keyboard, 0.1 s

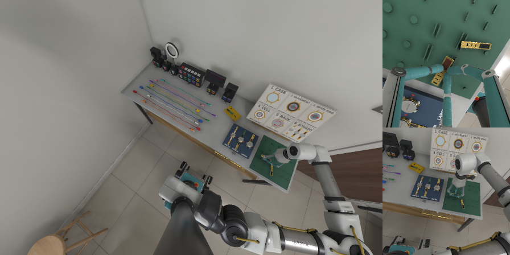R 519 900 114, 0 100 -1, -62 0 -78, 7, tips 0 -13 199, 5 6 198, -6 6 198. Base. Camera 952, -1 93 36, 100 1 0

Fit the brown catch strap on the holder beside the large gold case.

> a12 w7 k1 q8 x7
